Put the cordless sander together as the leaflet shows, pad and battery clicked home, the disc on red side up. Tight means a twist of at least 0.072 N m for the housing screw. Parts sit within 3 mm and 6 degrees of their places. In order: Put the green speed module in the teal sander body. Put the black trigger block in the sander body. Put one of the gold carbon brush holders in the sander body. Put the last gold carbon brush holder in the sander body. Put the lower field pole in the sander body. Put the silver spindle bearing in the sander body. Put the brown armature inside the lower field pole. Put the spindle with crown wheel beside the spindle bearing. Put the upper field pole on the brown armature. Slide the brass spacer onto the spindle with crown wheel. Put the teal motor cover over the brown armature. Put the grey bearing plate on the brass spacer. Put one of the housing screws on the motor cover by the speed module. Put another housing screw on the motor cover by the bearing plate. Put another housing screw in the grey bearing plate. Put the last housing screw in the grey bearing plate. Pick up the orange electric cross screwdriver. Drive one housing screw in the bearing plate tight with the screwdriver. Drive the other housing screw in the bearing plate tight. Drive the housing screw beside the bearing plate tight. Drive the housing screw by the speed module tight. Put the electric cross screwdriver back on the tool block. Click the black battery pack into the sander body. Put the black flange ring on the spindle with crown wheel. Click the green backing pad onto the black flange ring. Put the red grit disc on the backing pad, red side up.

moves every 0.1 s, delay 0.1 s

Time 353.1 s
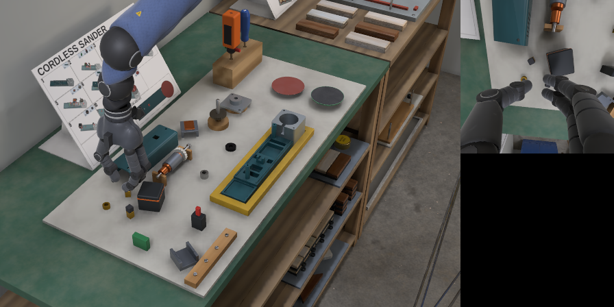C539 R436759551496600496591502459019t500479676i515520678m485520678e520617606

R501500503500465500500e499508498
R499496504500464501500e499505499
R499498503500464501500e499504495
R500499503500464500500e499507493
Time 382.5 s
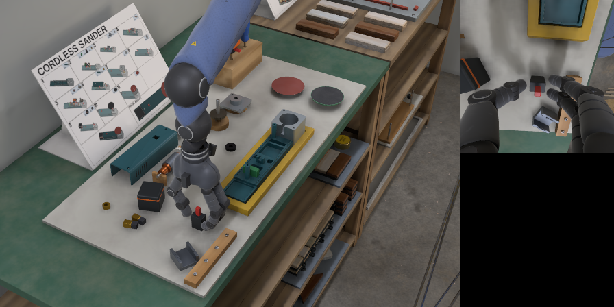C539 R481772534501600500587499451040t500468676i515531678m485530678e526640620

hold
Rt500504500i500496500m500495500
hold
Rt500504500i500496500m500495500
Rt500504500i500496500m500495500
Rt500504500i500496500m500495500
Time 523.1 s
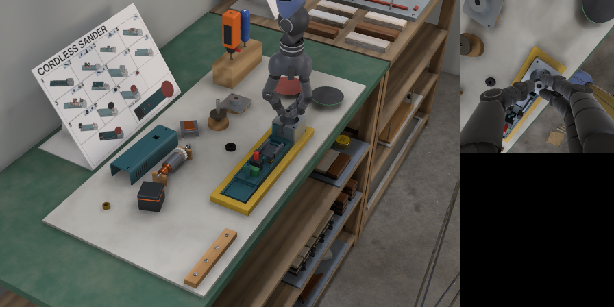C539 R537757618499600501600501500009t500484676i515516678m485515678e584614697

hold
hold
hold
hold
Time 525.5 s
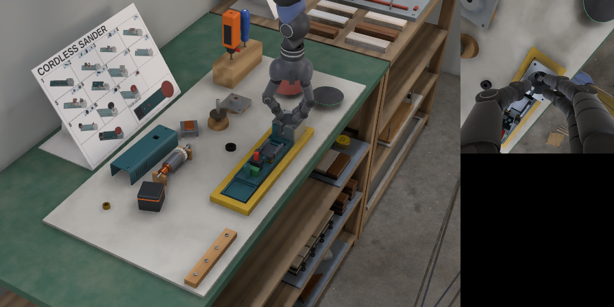C539 R538760619500600501600500499022t500477677i515522678m485522678e584617697

hold
hold
hold
R501495499
R501492499
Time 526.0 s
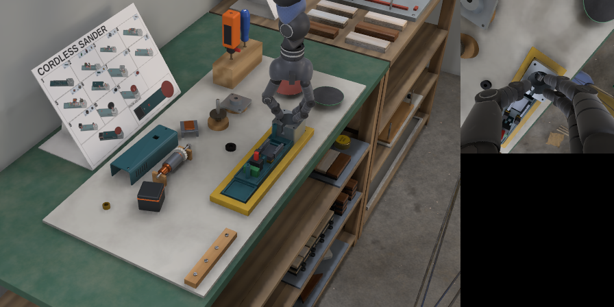C539 R538760619500600501600500499023t500477677i515522678m485522678e584617697

R501488497
R501485495
R500485494
R500487494
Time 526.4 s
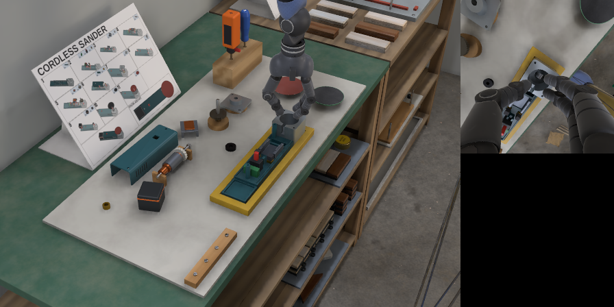C539 R538755618499600501600501499023t500477677i515522678m485522678e585614698

R501490495
R501493496
hold
hold
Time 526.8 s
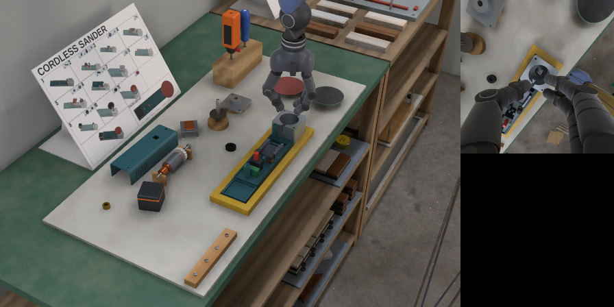C539 R538752617499600501600501499023t500477677i515522678m485522678e584613697

R501499498
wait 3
Rt500491500i500509500m500509500
Rt500483500i500517500m500517500
Rt500476500i500524500m500524500
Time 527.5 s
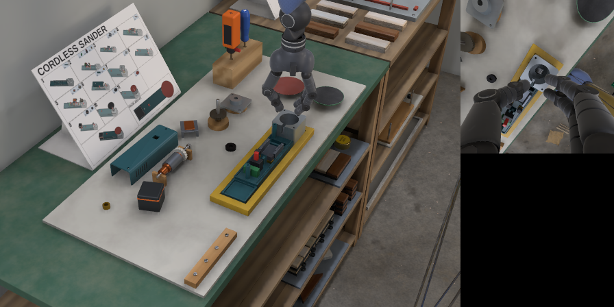C539 R538752616500600501600500499038t500469677i515529678m485530678e584613697

Rt500474500i500526500m500526500
Rt500473500i500527500m500527500
Rt500473500i500528500m500527500
Rt500472499i500527499m500527499
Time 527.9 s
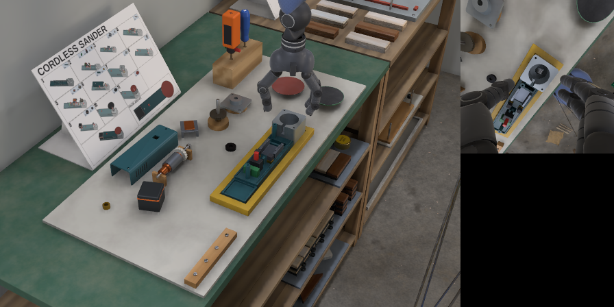C539 R538752616500600501600500499095t500440677i515558679m485558679e584613697

Rt500473499i500527499m500527499
Rt500484500i500515500m500515500
Ri500511500m500511500
Rt500495500i500504500m500504500
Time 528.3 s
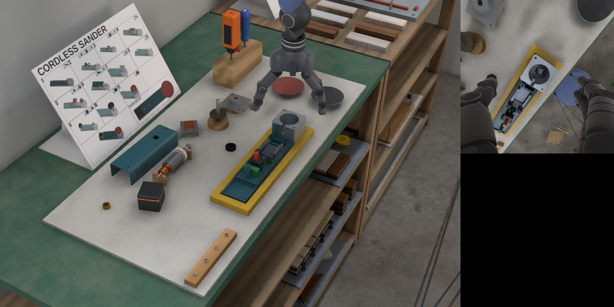C539 R538752616500600501600500499152t500411677i515587678m485587678e584613697

Rt500497500
R508501499
R520505498500500501500t500501500e511504508
R536511498500500502500e520509512
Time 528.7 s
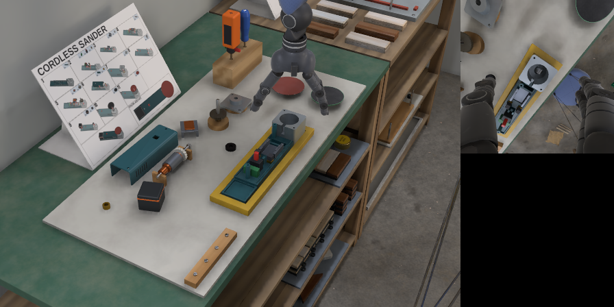C539 R540753616500600501600500499152t500407677i515591678m485590678e585613698

R548515498500500504500e530515517
R547515498e533520518
R537511498499500502500e533524514
R519511499e524521510
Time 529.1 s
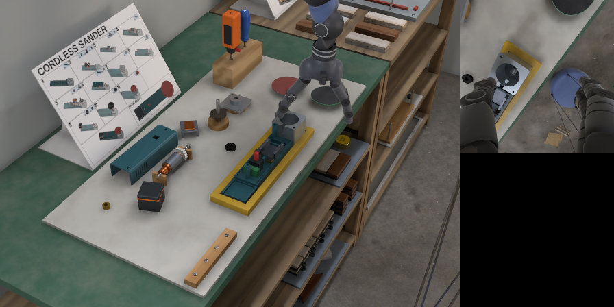C539 R558759616495600500600505500152t500408677i515591678m485590678e597621704

R508519499
R501518499
R501516498
R501511499
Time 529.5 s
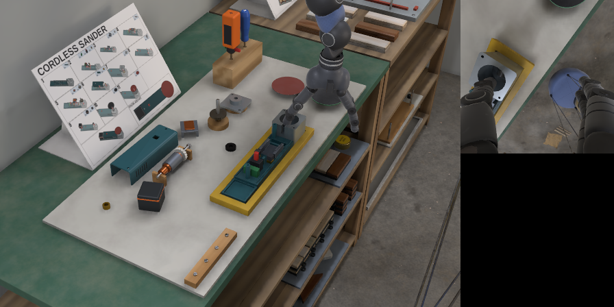C539 R560767616495600500600505499152t500408677i515591678m485590678e598627704

R501509499
R501508499
R501506499
R501503500
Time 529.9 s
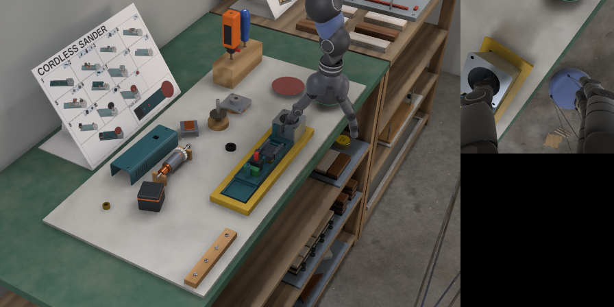C539 R560770616495600500600505500152t500408677i515591678m485590678e598630704

R501501500
R502500501
R503498502501500500500t500501500
R503496503
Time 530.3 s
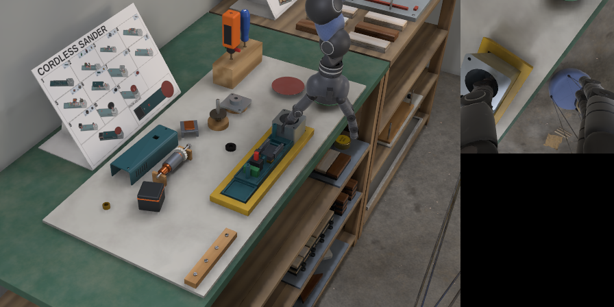C539 R561771617495600500600505500152t500408677i515591678m485590678e599630704

R503496504
R504496504
R504495504
R503495503
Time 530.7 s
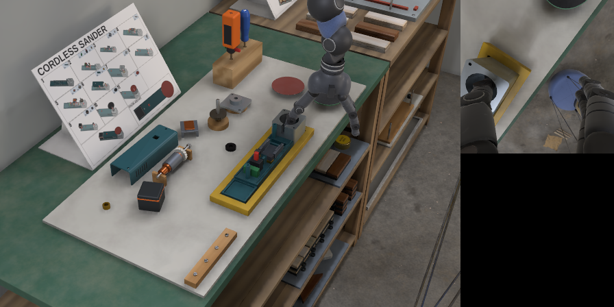C539 R562770619495600501600505500152t500408676i515591678m485590678e602629705

R503496503
R503497503
R503497503
R503498502
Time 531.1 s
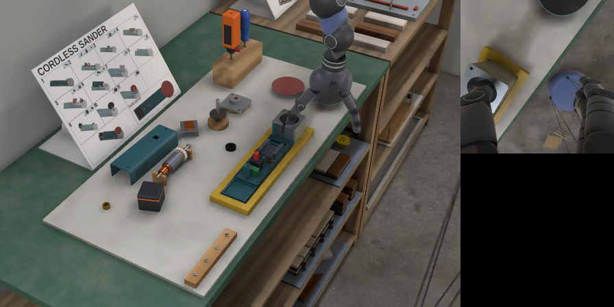C539 R563769621495600501600505500152t500408676i515591678m485590678e604628706

hold
hold
hold
R501498499
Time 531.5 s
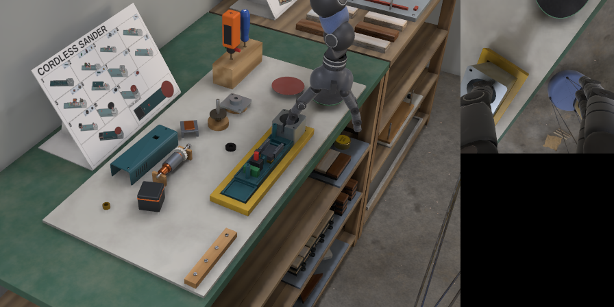C539 R563769621495600501600505500152t500408676i515591678m485590678e605628707

R501494499
R501489498
R501482498
R501477499
